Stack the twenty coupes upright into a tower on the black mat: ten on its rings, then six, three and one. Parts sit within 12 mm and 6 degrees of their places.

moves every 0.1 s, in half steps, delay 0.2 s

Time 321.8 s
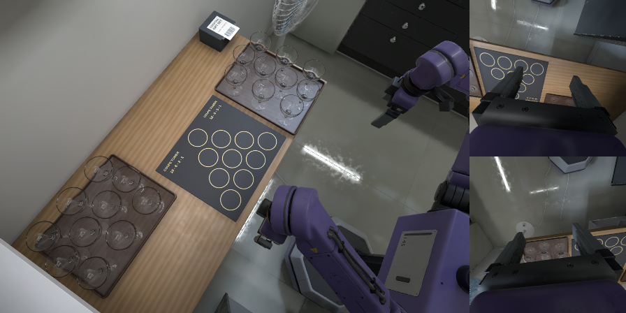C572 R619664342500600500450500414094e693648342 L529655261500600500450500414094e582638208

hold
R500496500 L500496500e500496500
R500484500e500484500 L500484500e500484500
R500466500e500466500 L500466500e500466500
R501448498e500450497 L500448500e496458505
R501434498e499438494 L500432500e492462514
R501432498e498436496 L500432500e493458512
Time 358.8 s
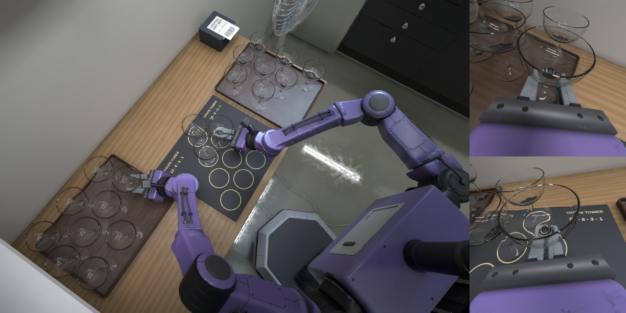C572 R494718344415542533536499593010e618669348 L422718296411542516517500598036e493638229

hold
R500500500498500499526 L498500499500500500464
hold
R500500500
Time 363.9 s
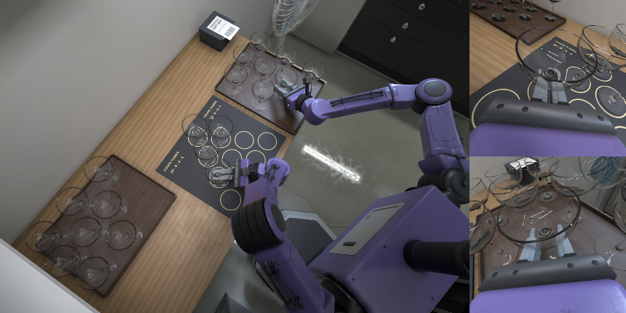C572 R557718400452542577585500553016e661664356 L493718304409542503503500600017e518628257

L501500498
R501494498 L511498498
R504486495 L521494498
R505478486 L541486498
R508470476 L560476497
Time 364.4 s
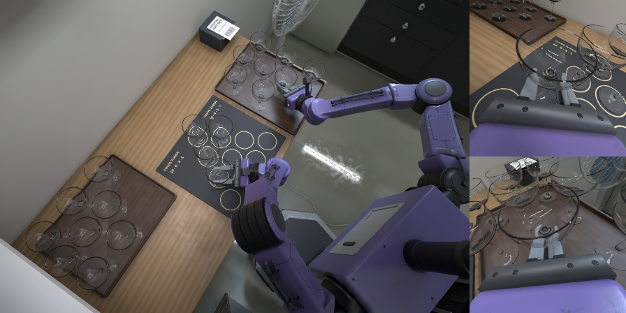C572 R557718400452542577585500553009e661664356 L494718304409542503503500600037e518628257

R511464458500498500500 L582462497500498500500e548472513
R512464444500494500500 L590446493500496500500
R510468430500488500500 L584422485500492500500
R505472424500484500500 L560400473500488500500
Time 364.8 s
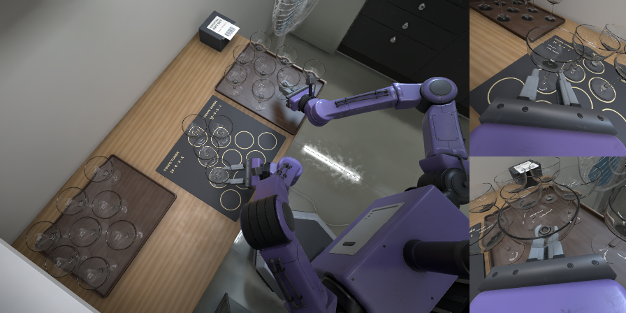C572 R558713395451542576584500554009e663662356 L504713303410543503503500600037e522626258

R496476419500480500500 L518390459500484500500
R485478416500478500500 L475392446500482500500
R476484415500476500500 L437404440499480502500
R470486417500476500500 L414418438499478502500
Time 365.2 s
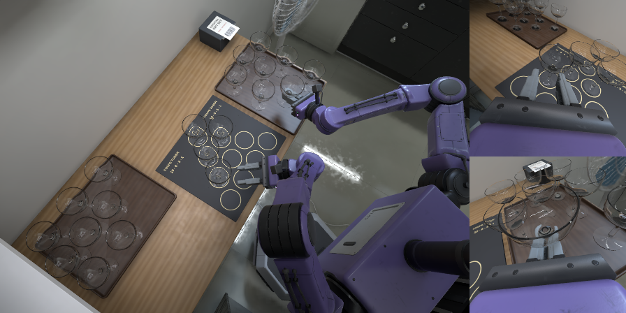C572 R559709383444542571579500561009e668660355 L513697299410542497497500600037e528616254

R463490420500474500500 L398434439499478502500
R458492423500474500500 L390446440500478500500
R452494427500472500500 L384460438500476500500
R447496430500472500500 L378470439502476501500
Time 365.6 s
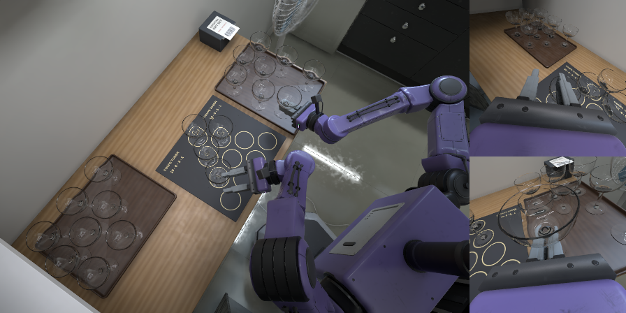C572 R553706369435542563570500572009e667659355 L499684289410542486485500599037e524607239

R445498436500472500500e465508504 L376482439500476503500
R444498441500472500500 L376490442499478502500
R442498447500472500500 L376500442499478502500e468512463
R443498450500472500500 L376510442500480500500e464518471
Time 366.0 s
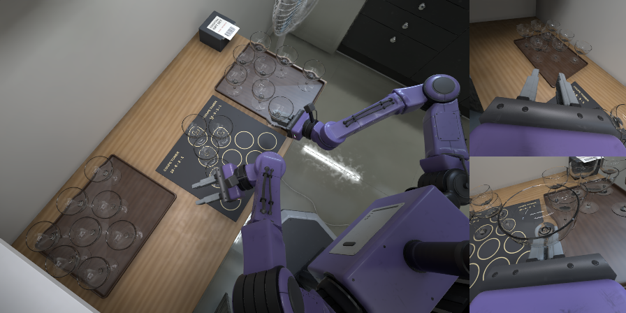C572 R545706358426543552557500582009e662658356 L479679279413542475472500596037e517606227

R442498454500472500500 L378524443500480500500
R441498456500472500500 L381536446500482500500
R441500458499472502500 L392546451500484503500
R446502462499474502500 L404552455500486503500
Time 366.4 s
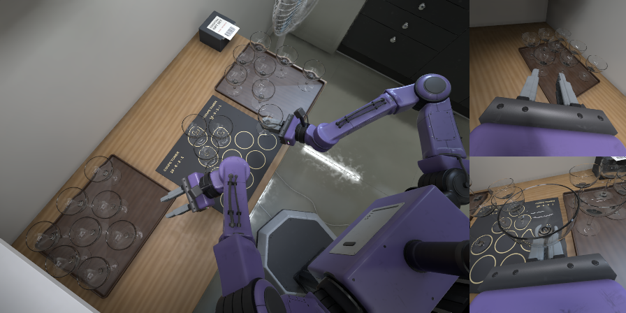C572 R535706349419543540544500590009e656659357 L458681270417543464461500592037e511609221

R453504470499480502500 L426554465
R462508477500484500500 L446550472500494500500
R475508486500490500500 L466538482500496500500
R488508493 L480524490
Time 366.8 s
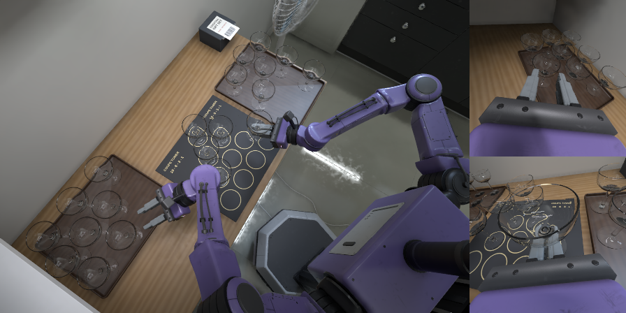C572 R526706344414543528531500595009e649659357 L443690263420542458454500589037e504616221

R494504498
R498500499502498501500
hold
hold
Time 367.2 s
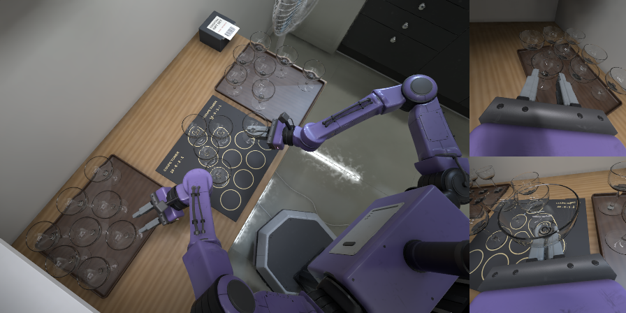C572 R523708342413543525528500596009e646660357 L440694261420542457452500588037e501619221

hold
R494512501 L500534497
R488524503 L496566495
R482536504 L478598486
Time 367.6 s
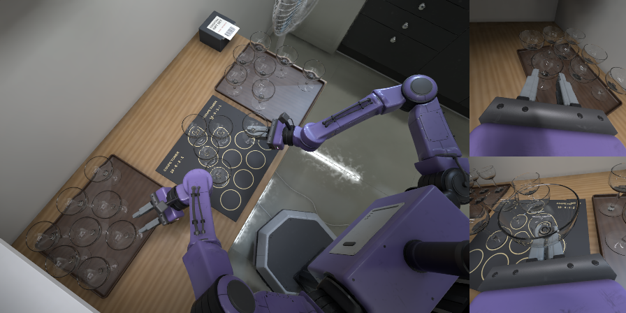C572 R523708342413542525527500596009e646660357 L440694261420542457452500588037e501619221

R478538503 L458606476
R479536502 L439594464
R482532501 L430572460
R487524500 L434548461
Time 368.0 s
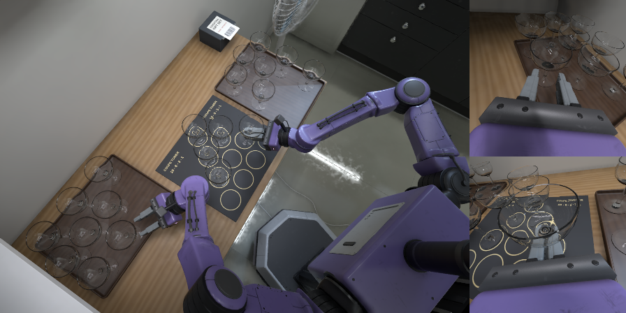C572 R520713343413542524527500596009e644663356 L435709259420542457452500588037e497627224

R492516501 L444530468
R496508502 L460516477
R499504502 L474508485
L486502492
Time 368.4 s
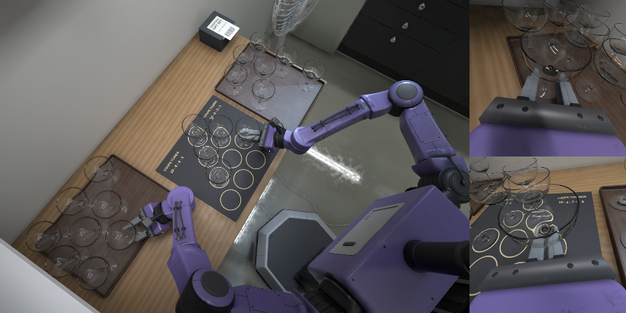C572 R517717343413542525527500596009e641667356 L425718253420542456452500588037e492635222

R500500500
hold
R500500500500500500527 L500498500500500500464
hold
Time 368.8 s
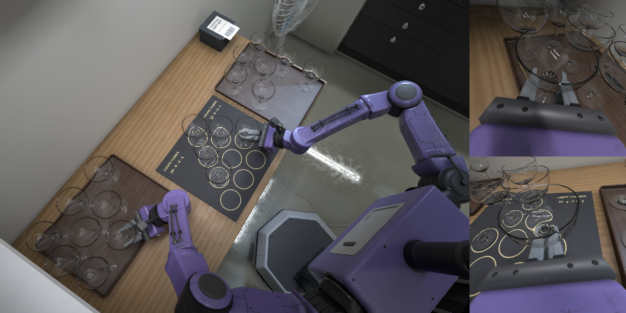C572 R517718343413542525527500596009e640667356 L422718251420542457452500588037e491636221

hold
L500500500
L500498500
R504498498 L503490502
R510496497 L508478506
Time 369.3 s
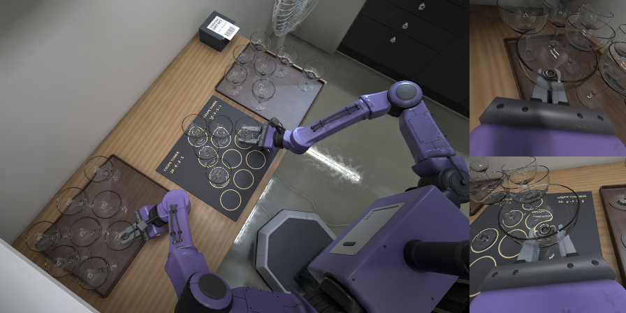C572 R517718343413542525527500596036e640667356 L422718251420542457452500588010e491636221

R519494494 L518462516
R530490493 L530446527500502500500
R540486490 L549432544500508500500
R550482487 L566424559500512500500
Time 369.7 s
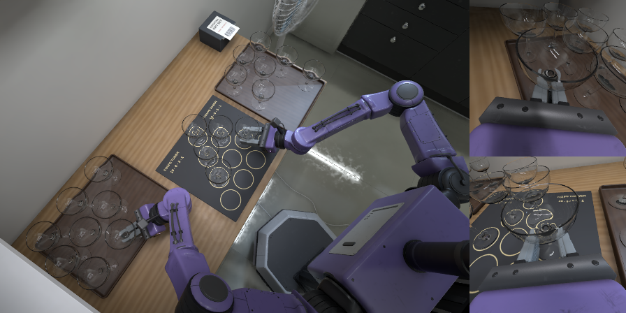C572 R519717343413542525527500596036e641667356 L424715253420542457453500588010e492634221

R555480486 L581422568500518500500e539436512
R558478486500502500500 L589424574500522500500
R560478490498506499500 L594428578500528500500
R559478494498510499500 L597432580500532500500
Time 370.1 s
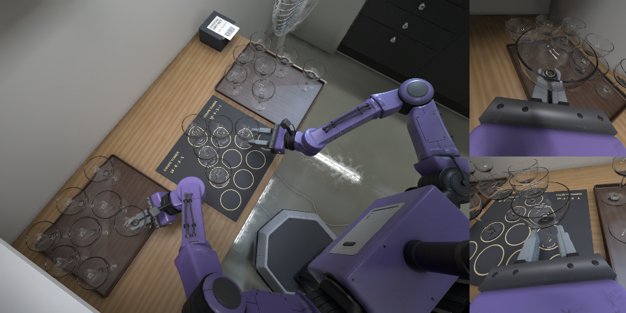C572 R527714341413542525527500596036e648665357 L435702263417542463460500591010e497626221

R557476508500512500500 L600436580500536500500
R553476522500514500500 L603440582500540500500
R547474538500518500500 L608446583499544502500
R540472547500520500500 L609450584499546502500
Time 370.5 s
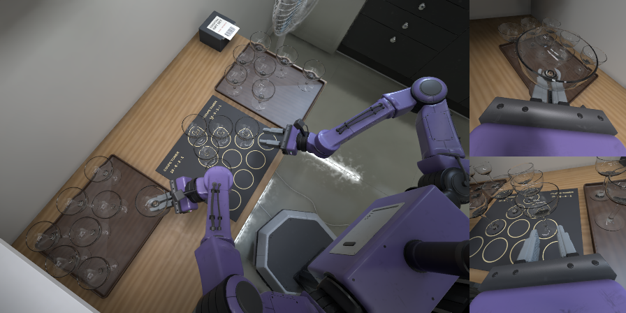C572 R537710340414542529532500595036e656663357 L451691276412542480477500597010e504616222

R530470553500520500500 L611456586500548500500
R525470556500520500500 L612462584500548500500
R521468556500520500500 L615468584500548500500e531478508
R520468557500522500500 L619474584500546500500
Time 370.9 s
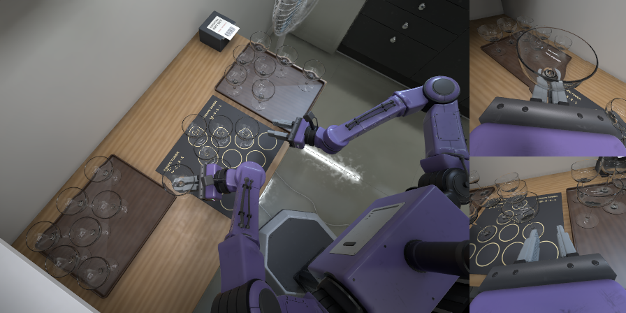C572 R543706348418542538542500591036e664660356 L469683290409542503503500600010e509610221

R518466559500522500500 L621484586500544500500
R516466559500522500500 L624496585501542498500
R514466558500520500500 L622514584501540498500
R512466557500518500500 L617532580501536498500
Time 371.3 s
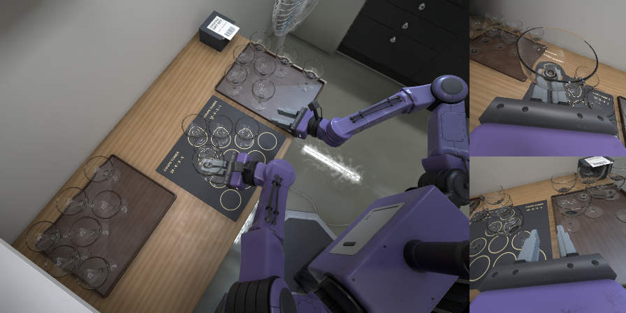C572 R547700358423542548553500585036e667658355 L489679303413542526529500596010e514607224

R512468554500516500500 L602560574500532500500
R508472549500514500500 L585586564500526500500e523534592
R503482542500510500500 L554606548501522498500e516546589
R499492532 L526610532500516497500
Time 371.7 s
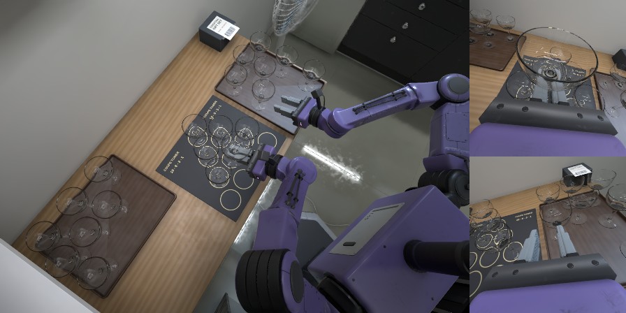C572 R549695367428542555561500579036e668655355 L508685316420542543547500588010e518608234

R496500519500504500500 L503598520500512497500
R496502509 L491580508
L489554504500506500500
L490532503
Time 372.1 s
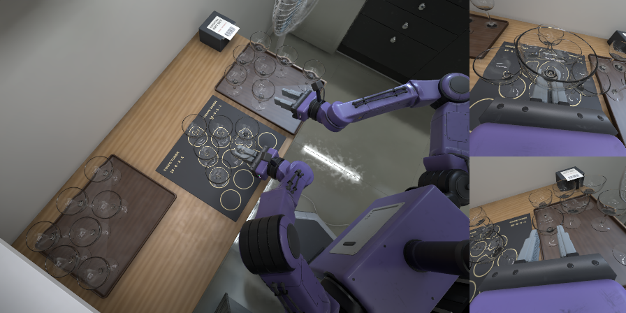C572 R549694372430542558564500577036e669654355 L512702321424542550555500584010e520616248

R500500500
L497506500
hold
hold
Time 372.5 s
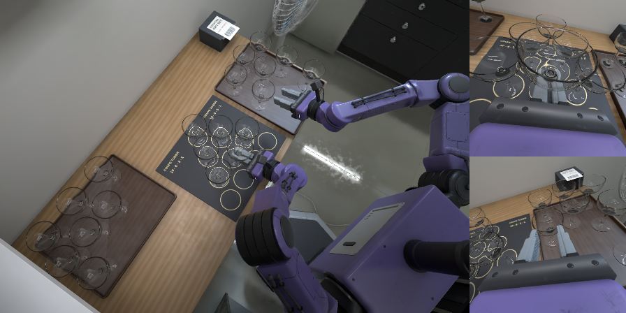C572 R549694372431542558564501576036e668654355 L511707322425542551556500583010e519620251

hold
R499534502 L496510502
R495566504 L491522506
R481598516 L484534511
R463606530 L480538513
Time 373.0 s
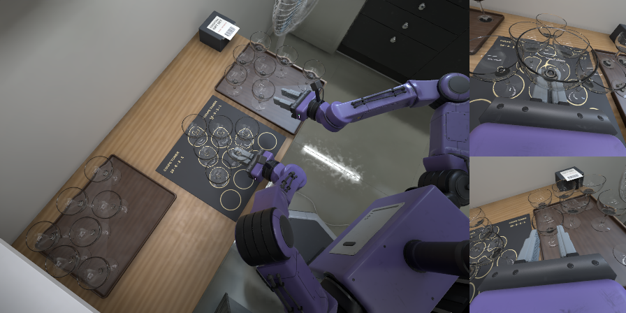C572 R549695372431542558564500577036e668655355 L510708322425542551556500583010e519620251

R448594543 L482538511
R438574549 L483532510
R442548547 L488524506
R450530540 L492516504
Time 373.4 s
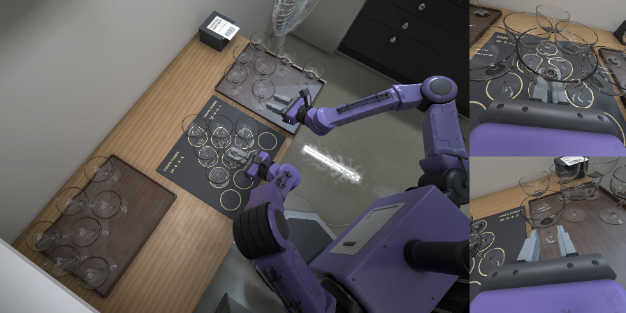C572 R544711377431543558564500576036e661661357 L508714324425542551556500583010e518625254

R466516529 L496508502
R476506519 L499504502
hold
R495498504
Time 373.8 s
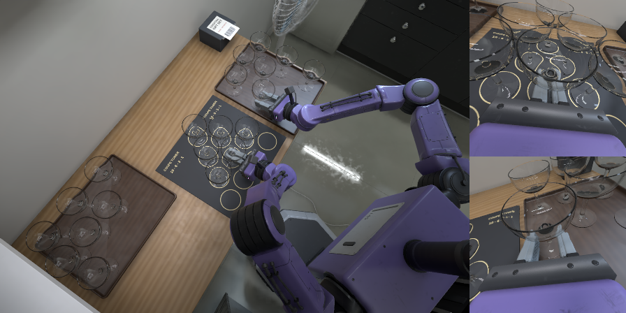C572 R535718384431543558564500576036e651665357 L506718325425542551556500583010e517628256

hold
R499498502500500500464 L500500500501500498526
hold
R500500500
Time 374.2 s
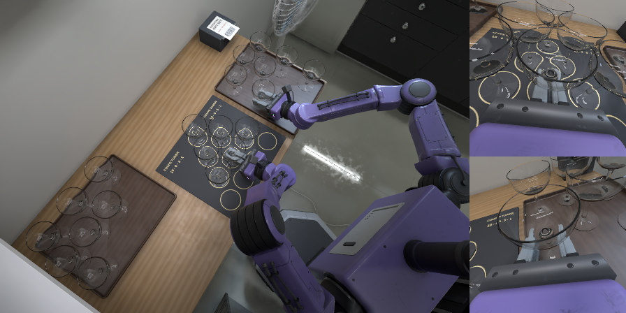C572 R533718385431542558564500577036e650665357 L506718325425542551556500583010e517628256

L500500500500500500500
L501500498
R501496498 L509498494
R504490498 L517494488
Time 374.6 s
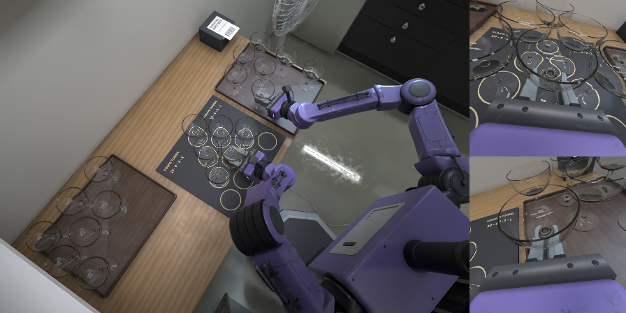C572 R533718385431542558564500577011e650665357 L506718325425542551556499583036e517628256

R508482493 L534486478
R511474488 L548478466
R518470479502498501500e524492501 L565462454500494500500e537460498
R523468472503494500500e532492501 L572446444500488500500
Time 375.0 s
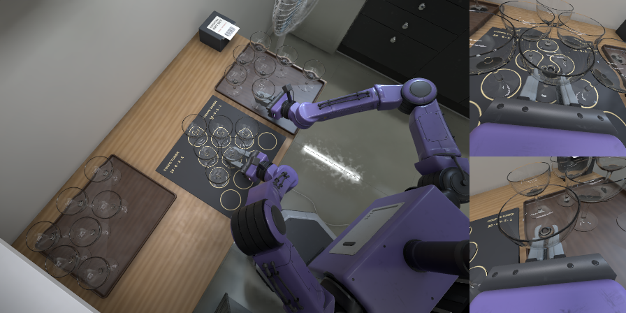C572 R534717385431543558564500577011e651665357 L508717323425542551556500583036e518627256

R524472468501490498500 L564426435500480503500
R521478468500484500500 L547412428500472503500
R517484470500482500500 L507406420500466503500
R514488471500480500500 L470408417500462500500
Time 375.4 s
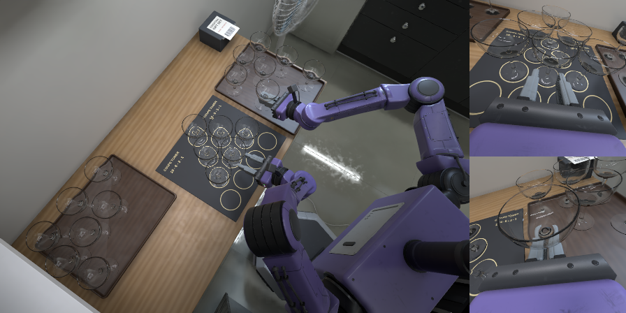C572 R537712381429542557562500578011e655663357 L519709315423542547552499585036e524619254

R514490471500478500500 L432424421500462500500
R514492471500478500500 L405440426499462502500
R514492468500478500500 L386458435500462503500
R515492466500480500500 L378472443500464503500
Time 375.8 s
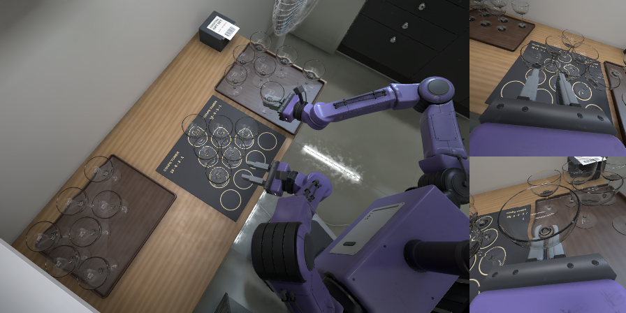C572 R540710376424542549554500584011e662662356 L517694302415541532535500594036e524610243

R514494465500480500500 L373482450500468503500e466496445
R513494462500480500500 L369490454500470500500e466502449
R514496458500478500500 L368494459500474500500
R515498454500478500500 L369500462500476500500
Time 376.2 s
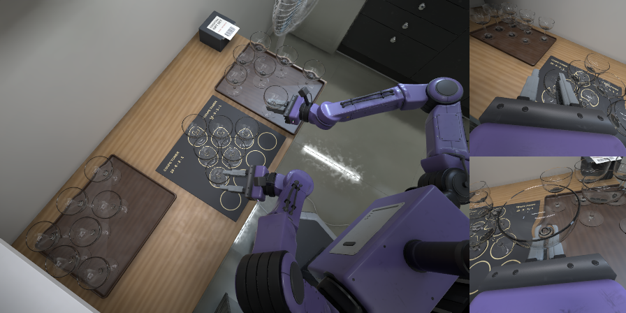C572 R542709371418542539543500590011e667661356 L498689292410541514516500599036e517608232

R514500451500480500500 L366504465500480500500
R511500446500480500500 L367506468500484500500
R509502442500480500500 L366508469500486500500
R505504436500478500500 L366510472500488500500
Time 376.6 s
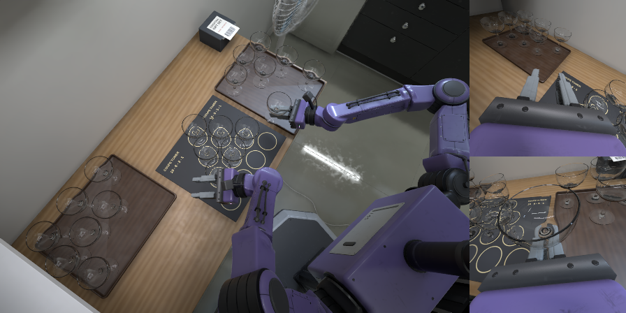C572 R545709363414542529532499595011e672660354 L476688286409541501501500600036e511610225

R502504437500478500500 L365512474500488500500
R500502437499480502500 L366514475500490500500
R499496442499480502500 L374514475500492500500
R501492446500482500500 L384514478500494500500
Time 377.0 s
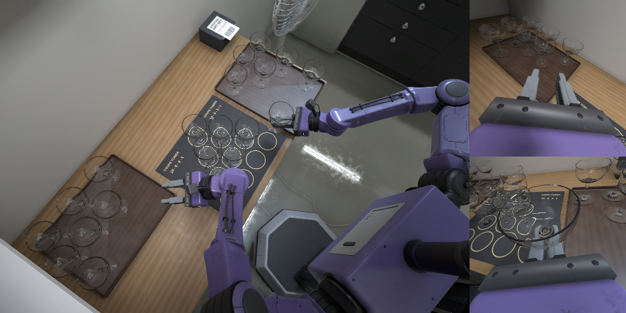C572 R546709353411542519520499598011e674660354 L454690282409541494494500600036e504615219

R502488457500486500500 L403514482501496498500
R505488466500488500500 L424514485
R503494480 L449512492500498500500
L469510494
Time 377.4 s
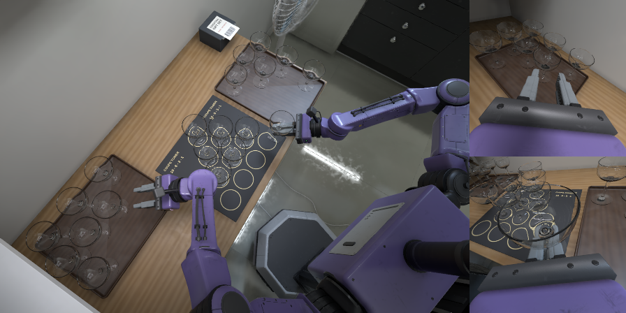C572 R546708344410542509510500600011e674659354 L435692279410542490489500599036e499621217

R498500496500498500500
hold
R500500500
hold
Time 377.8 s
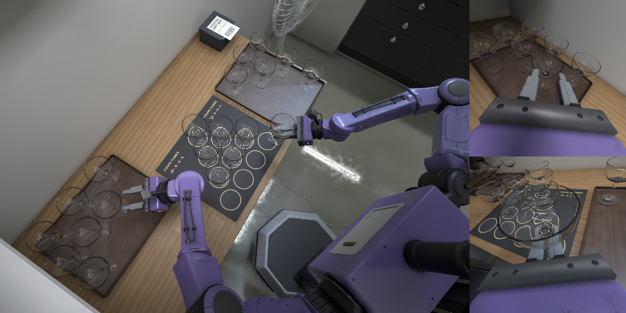C572 R546708342409542506507500600011e674659354 L428694278410542489488500599036e497624217

hold
R494510501 L497532500
R487522500 L491566498
R479534502 L474598495e478552533
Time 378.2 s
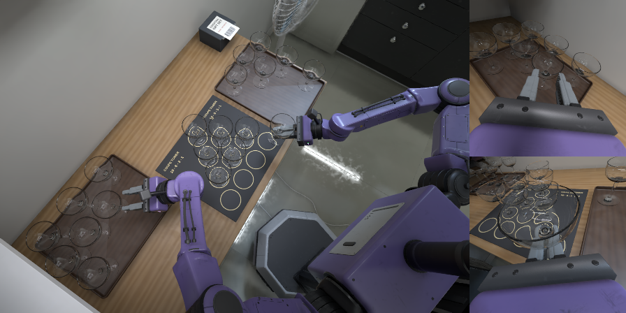C572 R546708342409542506506500600011e674659354 L428694278410542490488500599036e497624217

R476538502 L452608494e475564534
R477538500 L432594491e475566526
R482532501 L421572488
R487524498 L425546486
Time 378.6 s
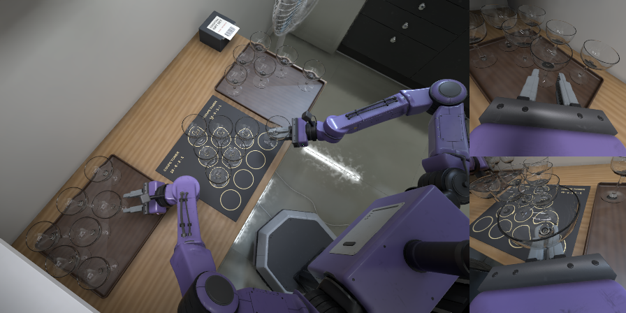C572 R542713342410542506506500600011e670662355 L423709277410542489488500599036e494631221

R490516500 L436530489
R496510499 L455516494
L471508496
R500502500 L484502498
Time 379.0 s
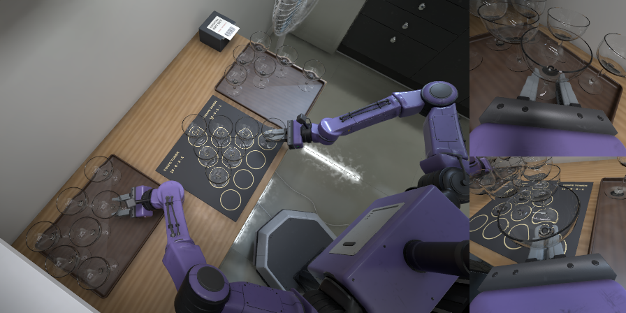C572 R540717342410542506507500600011e667666355 L411718276410542489488500599036e491641224

hold
hold
R500502500500500500525 L500500500500500500464
hold
